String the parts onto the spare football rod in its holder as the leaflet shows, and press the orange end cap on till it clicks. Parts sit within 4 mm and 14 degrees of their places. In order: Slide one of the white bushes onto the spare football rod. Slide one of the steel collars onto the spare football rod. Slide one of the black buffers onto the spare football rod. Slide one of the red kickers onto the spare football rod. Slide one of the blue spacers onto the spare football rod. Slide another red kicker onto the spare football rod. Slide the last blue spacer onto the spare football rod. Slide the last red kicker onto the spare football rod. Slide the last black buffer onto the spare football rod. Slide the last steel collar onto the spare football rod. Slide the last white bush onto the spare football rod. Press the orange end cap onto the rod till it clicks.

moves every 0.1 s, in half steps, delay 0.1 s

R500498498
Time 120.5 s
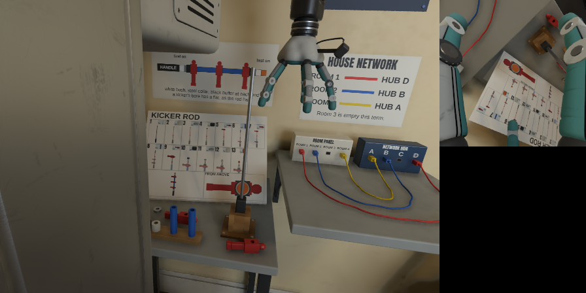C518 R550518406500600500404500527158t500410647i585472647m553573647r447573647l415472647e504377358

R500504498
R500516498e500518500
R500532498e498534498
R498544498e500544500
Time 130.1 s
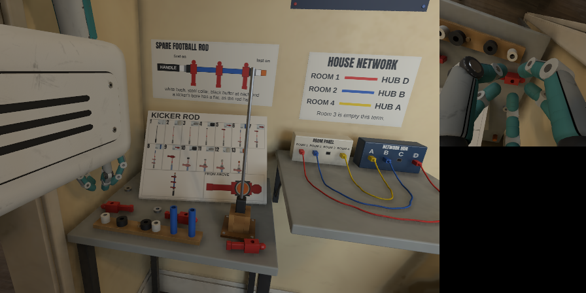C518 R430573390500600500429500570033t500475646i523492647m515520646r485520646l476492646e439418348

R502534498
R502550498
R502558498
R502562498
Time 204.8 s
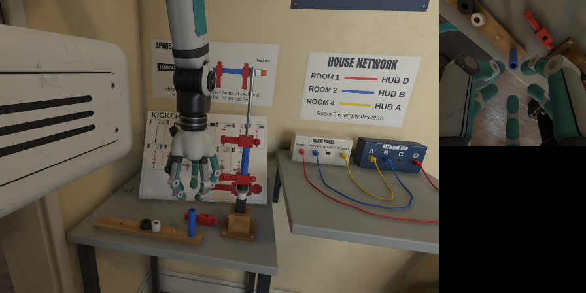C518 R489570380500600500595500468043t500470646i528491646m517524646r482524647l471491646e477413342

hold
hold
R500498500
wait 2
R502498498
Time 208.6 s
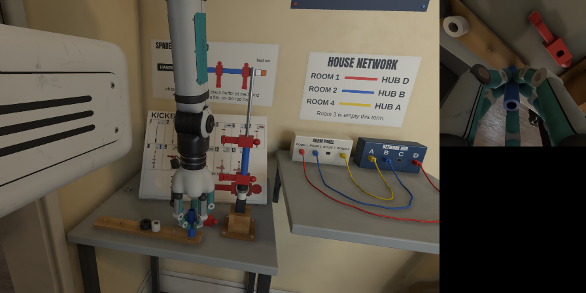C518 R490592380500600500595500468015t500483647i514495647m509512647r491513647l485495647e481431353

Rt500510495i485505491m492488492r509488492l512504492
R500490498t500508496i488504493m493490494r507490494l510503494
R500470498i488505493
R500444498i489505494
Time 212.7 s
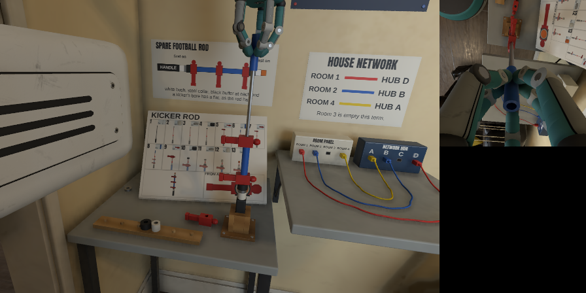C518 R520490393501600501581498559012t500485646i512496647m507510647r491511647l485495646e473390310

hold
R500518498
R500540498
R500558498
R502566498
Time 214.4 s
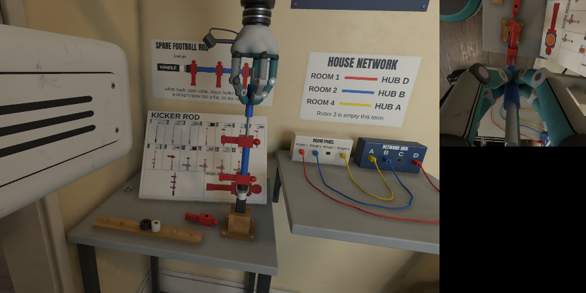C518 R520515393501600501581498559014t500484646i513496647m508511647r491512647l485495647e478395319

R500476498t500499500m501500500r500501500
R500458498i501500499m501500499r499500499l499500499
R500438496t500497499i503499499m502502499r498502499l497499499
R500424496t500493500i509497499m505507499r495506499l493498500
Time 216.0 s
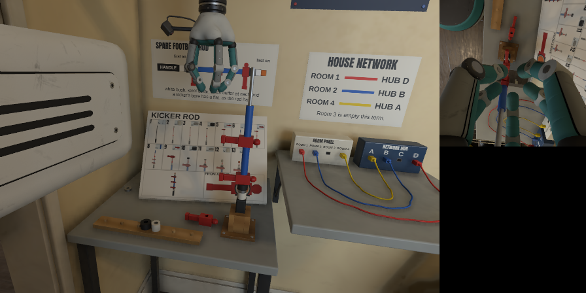C518 R495516398501600500578499562031t500476647i522493647m514518647r486519647l478493647e468393319

R464592503
R464592505500498502500
R470590502
R476590502502498500500
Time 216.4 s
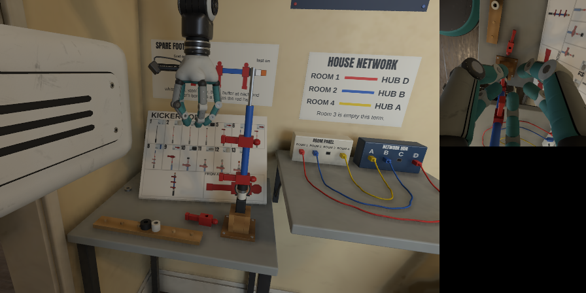C518 R487537400500600499577500563031t500476647i522493647m514518647r486519647l478493647e469401331

R484594499
R492596499
R496598498
R498598498
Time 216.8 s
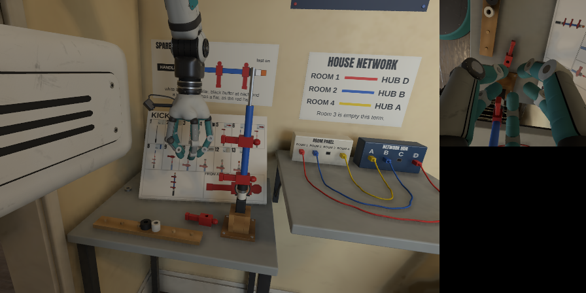C518 R484562400500600500577500564031t500476647i522493647m514518647r486519647l478493647e471412343

R500596496
R502590498
R502570498
R502546498
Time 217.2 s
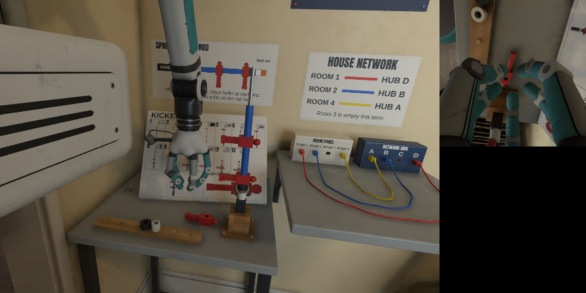C518 R484579400500600500577500564031t500476647i522493647m514518647r486519647l478493647e473426353

R500522496
hold
hold
hold
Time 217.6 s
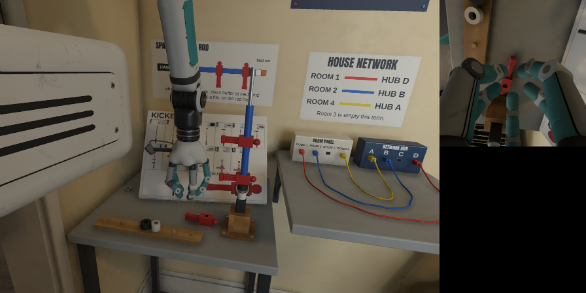C518 R484582400500600500577500564031t500476647i522493647m514518647r486519647l478493647e473428354

Rt500502500i497501500m498498500r501499500l502501500
Rt500505500i494502500m497496500r503496500l505502500
Rt500505500m497495500
Rt500505500i494502500m496495500r503496500l505502500
Rt500505500i494502500m496495500r503496500l505502500
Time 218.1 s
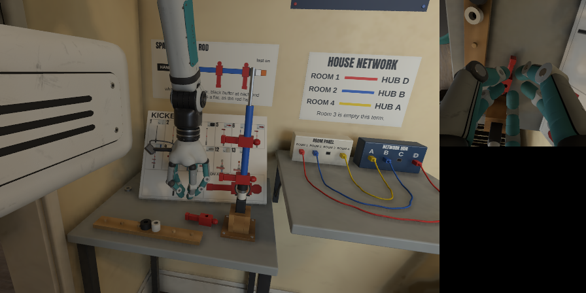C518 R484582400500600500577500564021t500482647i517494647m511514647r489516647l482494647e473428354

Rt500505500i494502500m496495500r503496500l505502500
Rt500505500i494502499m496495499r503496500l506502500
R502498498t500505500r503495500l505502500
Rt500501500r501498499l502501499
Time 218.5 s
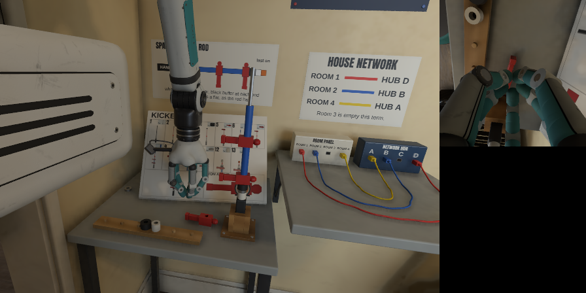C518 R484582400500600500577500564010t500487647i511496647m507510647r492511647l488496647e473428354

Rt500505497i492503496m496493496r504494496l507502496
R502500498t500502499i498501499m499499499r502498499l502500499
R502516498t500503499i496501498m498497498r503497498l504501498
R500534498t500504499i495502497m498496498r503496498l505501498
R500546498t500504498
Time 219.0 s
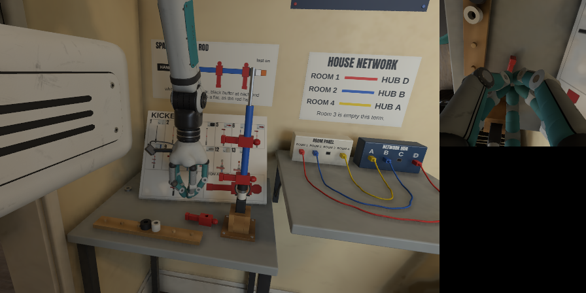C518 R484584400500600500577500564007t500488647i510497647m506509647r493510647l489497647e473431356

R502548498
R502540498
R502530498
R500520498
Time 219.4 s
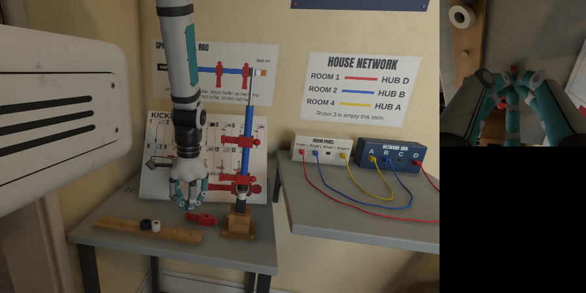C518 R484594400500600500577500564006t500489646i510497647m506509647r493510646l490497646e474439359

R498512500
R494506502
R488502505m497496497l505502497
R479498512
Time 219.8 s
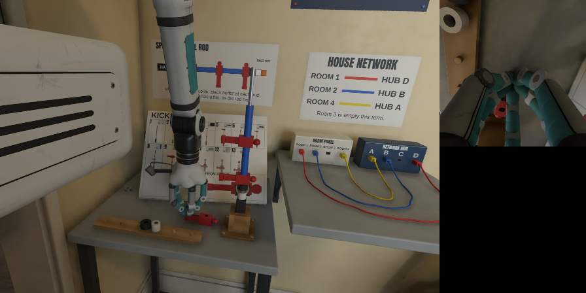C518 R483597401500600500577500564006t500489646i510497647m506508647r493510646l490497646e473441360

R469496516i496502497
R463498519
R464498521m497496498l504501498
R467496519
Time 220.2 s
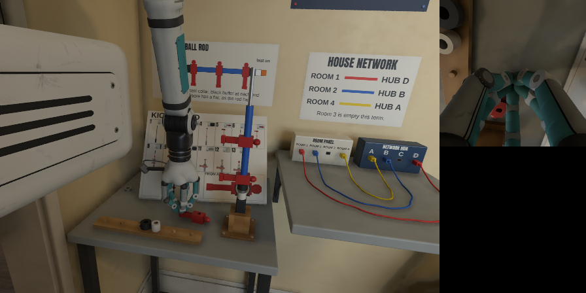C518 R476597405500600500577500564006t500489646i510497646m506508646r493510646l490497646e468442362

R475492514
R487484507
R498478500
R502482498m496496498
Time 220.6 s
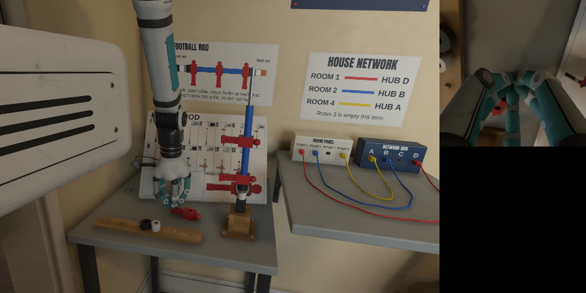C518 R471595408500600500577500564006t500489646i510497646m505508647r493510646l490497646e465440361

hold
Rl504502498
Rm497496497
R500496498t500502499i497501498
R500480498t500495500i504499500m501502499r498502499l497499499
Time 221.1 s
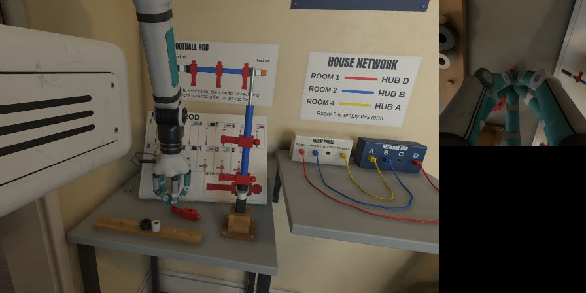C518 R471593408500600500577500564006t500489646i510497646m505508647r492510647l490497647e465440361

R502462498t500485501i517495501m510513501r491512501l484495501
R506456496500492500500t500473501i525492500m514520500r486519500l476492500
R510460495500484500500t500479500i523493500m514519500r487518500l477493500
R516470495500478500500t500487499l485495500
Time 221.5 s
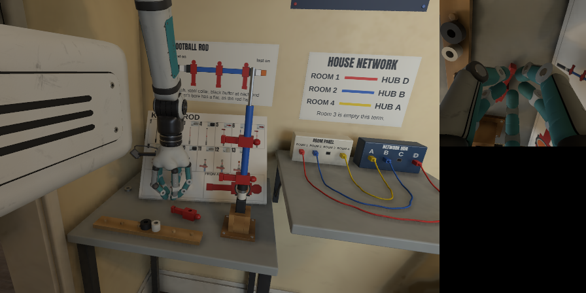C518 R472586407500600500574500567038t500470648i526492646m514520647r484521647l475492647e466433358

R522480494498470500500i506498500
R527488490498466500500
R533490485500466500500m501501500
R538494477500468500500i499500500m501501500
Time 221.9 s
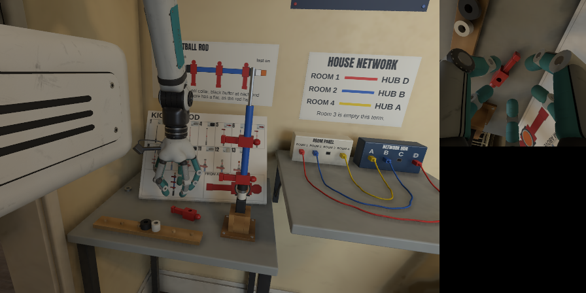C518 R477582406500600500557500582057t500463646i536489646m520529646r478530646l465489647e469430356

R538498473500470500500r501500500
R530500478500476500500
R521502482500484500500m501500500
R511500491500492500500
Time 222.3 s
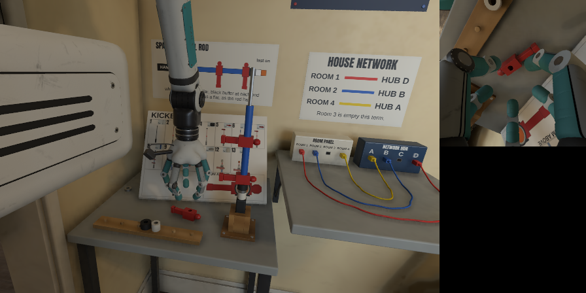C518 R484582401500600500538500592058t500463646i535489646m521530646r478530646l465489647e473429355

hold
hold
hold
R502516498
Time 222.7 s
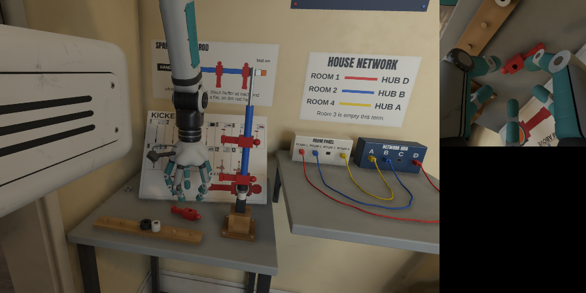C518 R485582401500600500537500593058t500463646i535489646m522530646r478530646l465489647e474429355

R502536498
R502550498
R502556498
R502548498
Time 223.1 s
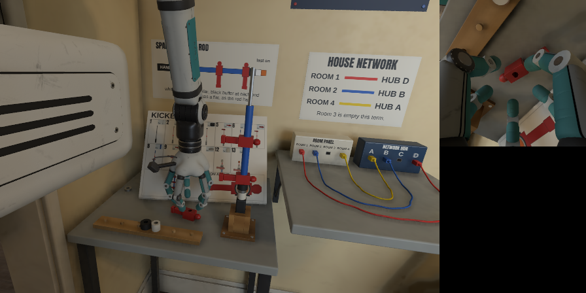C518 R485593401500600499537501593058t500463646i535489646m522530646r478530646l465489647e475438359

R500534498
R500526498
R500522498
R502510498
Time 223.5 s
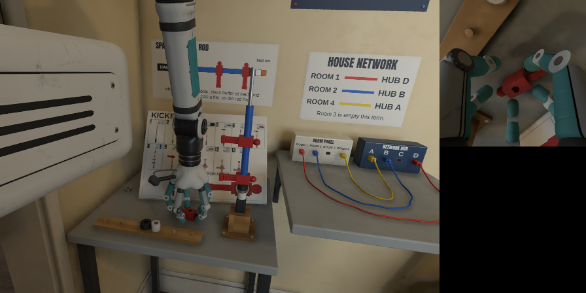C518 R485600401500600499537500593058t500463646i535489646m522530646r478530646l464489647e475444361

hold
R502498498
hold
Rt500501500i499500500m499499500r500499500l502500500
Rt500504500i496501500m497496500r502497500l505501500
hold
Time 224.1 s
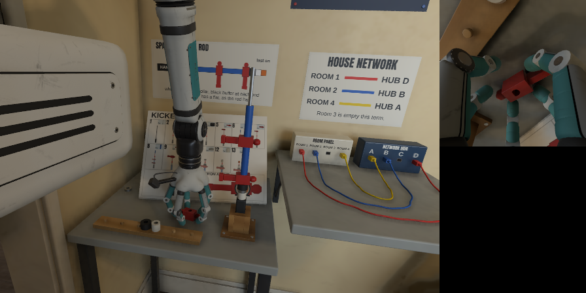C518 R485600401500600500537500593057t500463646i535489646m522530646r479530646l465489647e475444361

Rt500504500i496501500m497496500r502497500l505501500
Rt500504500i496501500m497496500r502497500l505502500
Rt500504500i496501500m497496500r502497500l505502500
Rt500504500i496501500m497496500r502497500l505502500
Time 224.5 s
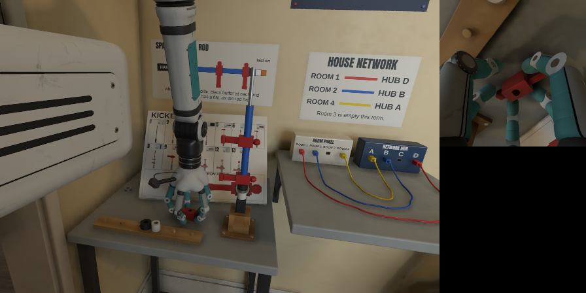C518 R485600401500600500537500593047t500469646i530490646m518525647r481526646l471490647e475444361

Rt500504500i496501500m497496500r502497500l505502500
Rt500504500i496501500m497496500r502497500l505502500
Rt500504500i496502500m497496500r502497500l505502500
Rt500504500i496502500m500500499r500501500l506502499
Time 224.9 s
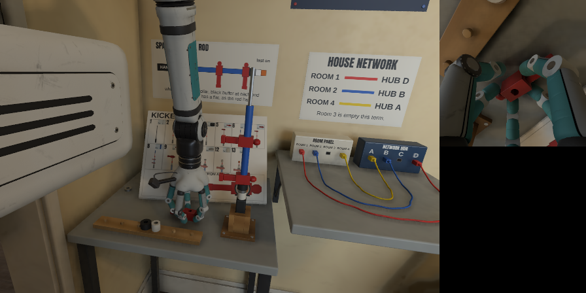C518 R485600401500600500537500593038t500474646i526491647m515521647r483523647l476492647e475444361

Rt500504500i495502500m500500499l506502499
Rt500504500i500501500r499501500l502501499
Rt500504500
Rt500504500
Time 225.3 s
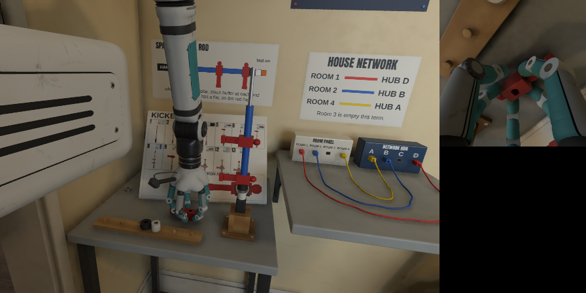C518 R485600401500600500537500593037t500478646i525491647m516522647r483525647l477493648e475444361

Rt500504500
Rt500504500
Rt500504500
Rt500504500
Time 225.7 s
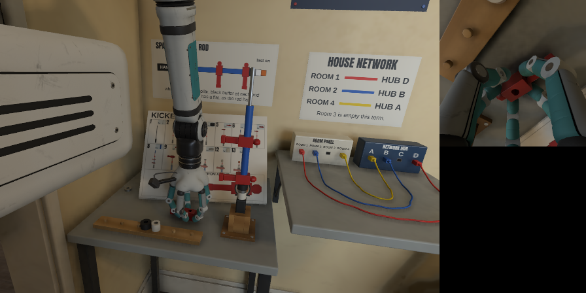C518 R485600401500600500537500593034t500483646i526491647m516522647r482525647l477492647e475444361

Rt500504500
Rt500504500
Rt500504500
Rt500505500
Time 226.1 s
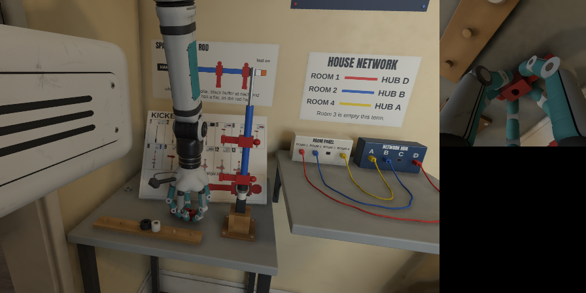C518 R485600401500600500537500593031t500488646i526491647m516522647r482525647l477492647e475444361

Rt500505500
Rt500503497i492503496m496494497r504494497l508503496
Rt500507494i485505493m491488493r509488494l514505493
Rt500511492i481506491m488483490r512483491l519506490
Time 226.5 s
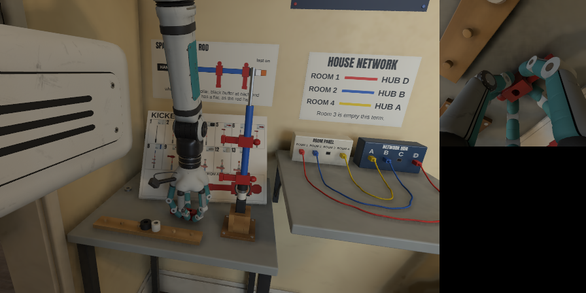C518 R485600401500600500537500593029t500490646i524492646m516522646r483525646l479493646e475444361

Ri483506492l517506491
R500494498t500510494i485507492m490485492r510483491l510508494
R500476498t500506497i491506496m494489495r507487494l500507499
R500454498r507486494
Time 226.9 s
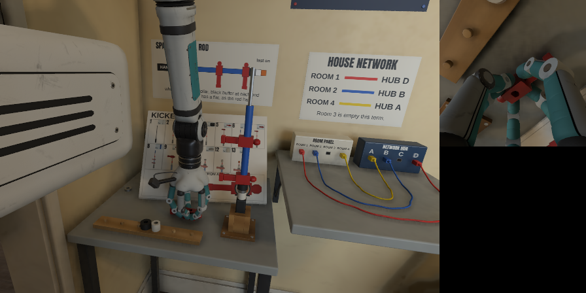C518 R485599401500600500537500593026t500491645i522492646m514521646r484525646l486492644e475442360

R502426498l500508499
R502404498i491507495m495488494
R502394498t500507496i490507495m494487494r508485493l501509498
R502394498t500508495i488508494m493486493r509484492l503510497
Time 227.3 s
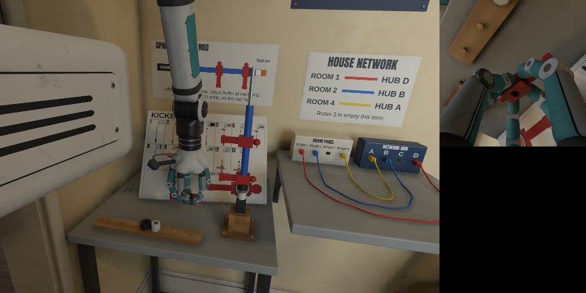C518 R485582401500600500537500593026t500491645i522492646m514521646r483525646l485492644e473426353

R504394498t500509494i487509492m492484491r510482490l504511496
R504392498t500510494i486509492m492483491r511481490l505512496
R504392498r510482490l504512496
R506394498m492483490r509482491
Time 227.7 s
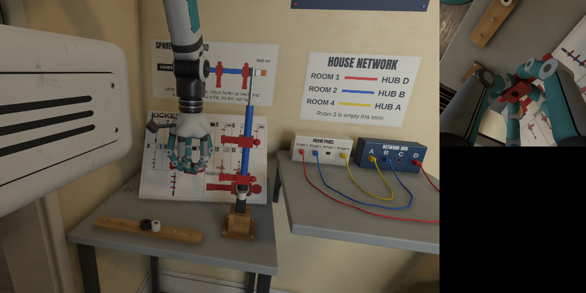C518 R486558401500600500537500593026t500492645i522492646m514521646r484525646l485493644e471410341

R510394495
R514394495t500509495i487510492m492482490l503512496
R522398494
R529402492
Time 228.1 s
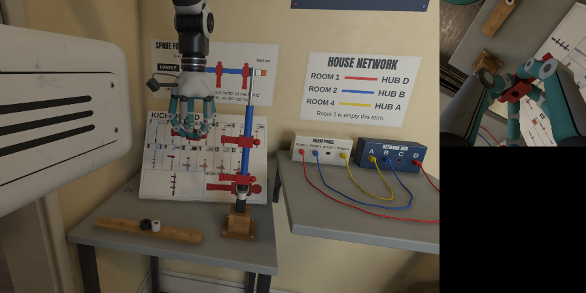C518 R488534400500600500536500593026t500492645i522492646m514521646r484525646l485493644e469399328

R537402491498494500500
R541402491498490500500
R545402490500486500500
R545404488500484500500t501508495i487511492m493483491r509481490l502513497
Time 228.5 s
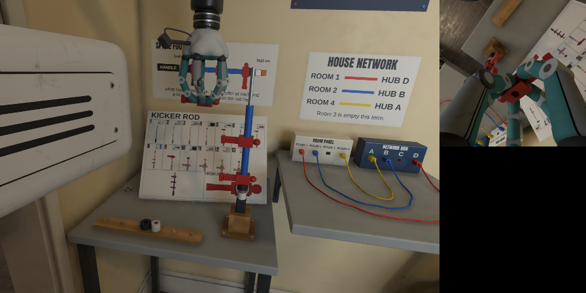C518 R496513398500600500531500595026t500492645i522492646m514521646r484525646l485493644e468392317

R553408486500484500500
R563414485498484500500
R571426484498488500500
R575438482500490500500
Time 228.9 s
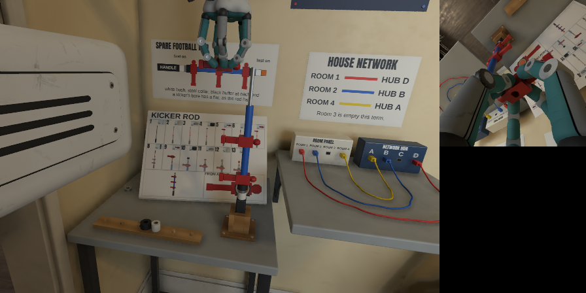C518 R509493396500600500519500598026t500492645i522492646m514521646r484525646l485493644e470389311

R563456485500492500500t501508495i488512492m493482490r508480490
R543474489
R522488494
hold
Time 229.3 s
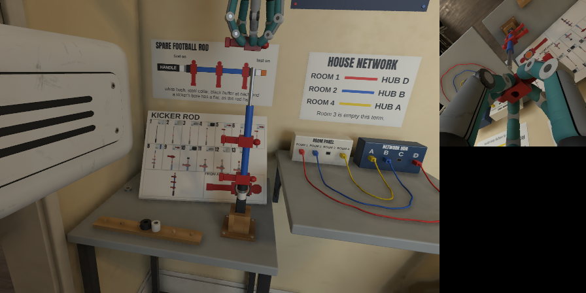C518 R521485393500600500515500599026t500492645i522493646m514521646r483525646l485493644e473390310

hold
R500498496
hold
Rt501507495i488513492m494481490r509479489
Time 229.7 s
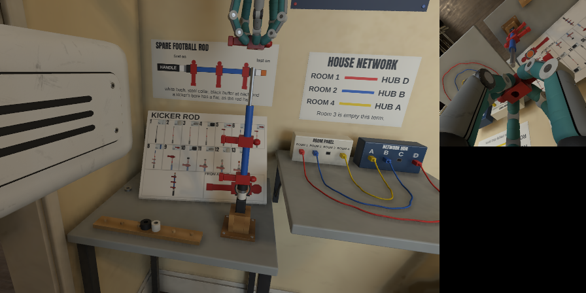C518 R521484393500600499515501599026t500492645i522493646m514521646r483525646l485493644e473389309

R498506494500506498500
R495520490502516496500
R495532488502522496500
R495538488502518498500
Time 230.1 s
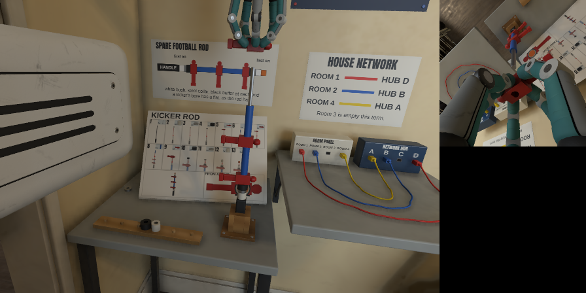C518 R520488392502600500523500597026t500492644i522493646m514521646r483525646l485493644e472389309

R497534492502510498500
R500522494t501507497l502512497
R500512496
R500510498
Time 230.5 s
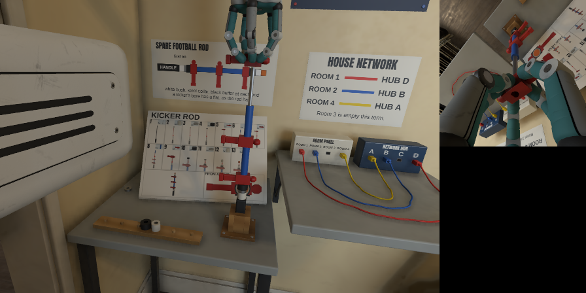C518 R520494391503600500530499596026t500491645i522493646m514521646r483525646l485493644e472390310

R500508498
hold
hold
hold
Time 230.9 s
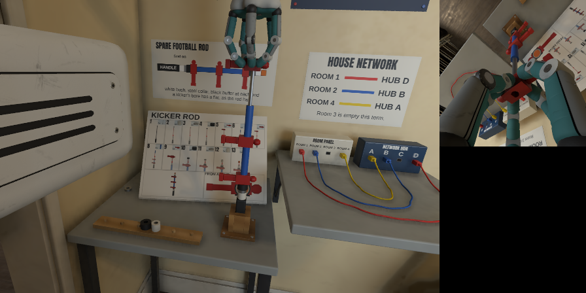C518 R520496391503600501530499596026t500492645i522493646m514521646r483525646l485493644e472390310

hold
Rt501507496m495480490
R502500498
R502514496
R500532496
R500548498
R500558498
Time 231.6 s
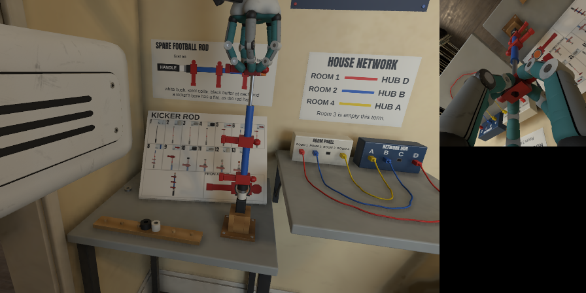C518 R520501391503600501530499596026t500492645i522493646m514521646r483525646l485493644e474391313

R500556498
R500548496
R500532496
R500518498t501507496m495480489
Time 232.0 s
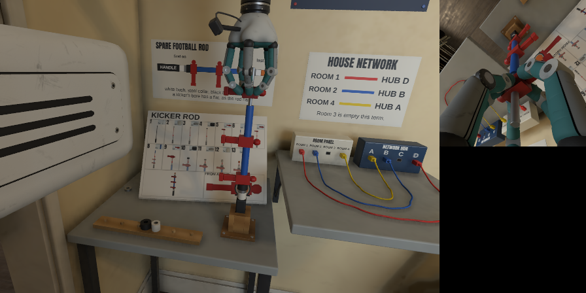C518 R520513391503600500530499596026t500492645i522493646m514521646r483525646l485493644e476394317

R502508498t501507496
Rt501507496
Rt501507496
Rt501507496
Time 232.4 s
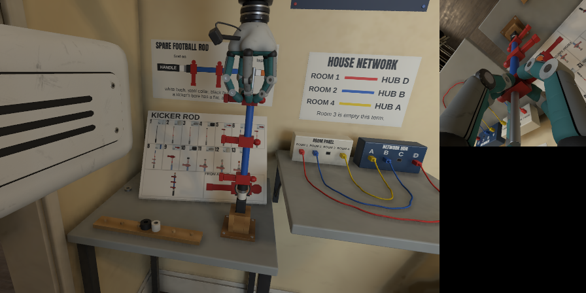C518 R520515391503600501530499596026t500492645i522493646m514521646r483525646l485493644e477394318

Rt501505497i490510494m496484492r508484492l503505498
R500496498t500502499i497503498m499494498r503494498l501503499
R500494498t500499500i501500500m501500500r500501500l499500500
R500492498
R500490498t500499500m501500500r499500500l498500500
